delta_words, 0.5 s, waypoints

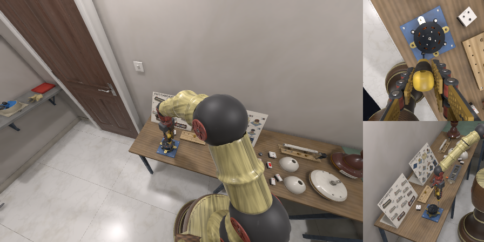R -85 721 454, 0 100 0, 64 0 77, 31. Base. Camera 958, 0 77 64, 100 0 0

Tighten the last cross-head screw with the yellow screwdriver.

R right 2 near 3 ccw 63 tipleft 1 close 9 B500500500
